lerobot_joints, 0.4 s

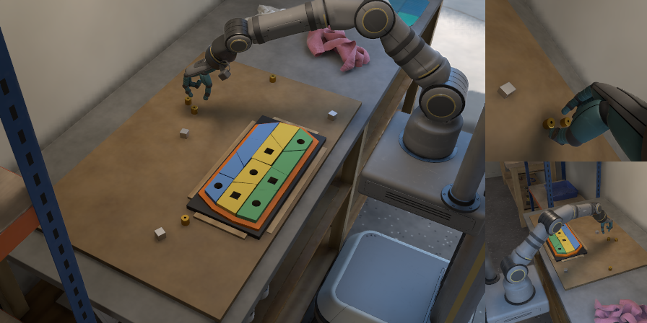R joints -7 42 22 68 -30 38 25, 630 209 923, -1 0 -100, 98 21 -1, 17, tips 13 19 105, 13 60 105, 6 37 63. Torso joints 481. Base. Camera -33 1183 1798, 34 -64 -69, -88 -48 1
{"j1.pos": -7.1, "j2.pos": 42.3, "j3.pos": 21.7, "j4.pos": 67.9, "j5.pos": -30.5, "j6.pos": 37.9, "j7.pos": 24.9, "grip.pos": 21, "thumb_x.pos": 12.8, "thumb_y.pos": 18.9, "thumb_z.pos": 104.8, "index_x.pos": 12.7, "index_y.pos": 59.7, "index_z.pos": 105.2, "middle_x.pos": 5.5, "middle_y.pos": 36.7, "middle_z.pos": 62.6, "t1.pos": 480.7, "forward.pos": 0.0, "left.pos": 0.0, "turn_left.pos": 0.0}

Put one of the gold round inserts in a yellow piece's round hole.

{"j1.pos": -3.3, "j2.pos": 54.5, "j3.pos": 25.2, "j4.pos": 50.5, "j5.pos": -27.9, "j6.pos": 41.9, "j7.pos": 11.7, "grip.pos": 21, "thumb_x.pos": 12.8, "thumb_y.pos": 19.0, "thumb_z.pos": 104.8, "index_x.pos": 12.7, "index_y.pos": 59.5, "index_z.pos": 105.4, "middle_x.pos": 5.5, "middle_y.pos": 36.7, "middle_z.pos": 61.9, "t1.pos": 480.8, "forward.pos": 0.0, "left.pos": 0.1, "turn_left.pos": 0.0}
